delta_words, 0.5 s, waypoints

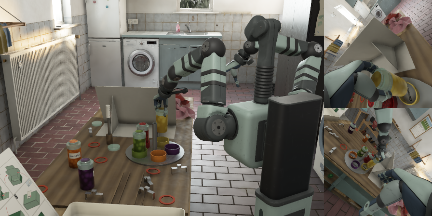R 300 387 1522, 1 100 0, -97 1 23, 81, tips 13 -10 103, 18 89 104, 3 90 105, -11 90 102. L -1 534 1559, -1 100 1, 47 1 -88, 52, tips 12 -7 105, 21 -72 105, 5 -72 105, -9 -36 47. Base. Camera 720, 0 31 95, 100 0 0

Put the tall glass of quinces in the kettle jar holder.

R right 0 tipaway 0t500500500i500500500 L right 3 down 16 near 11 ccw 3 close 15t502470494i499515498m500514496r500500500 B500500500
